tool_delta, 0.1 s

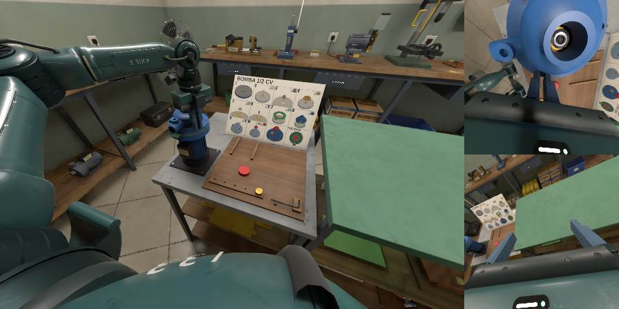R 535 13 -84, 26 50 82, 92 14 -38, 110. L -119 283 459, 0 100 -1, 72 0 69, 9. Base. Head 20 42. Camera 496, 0 68 74, 100 0 0

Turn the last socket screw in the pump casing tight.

R500500500 L501496500499500559491 B500500500 E499500
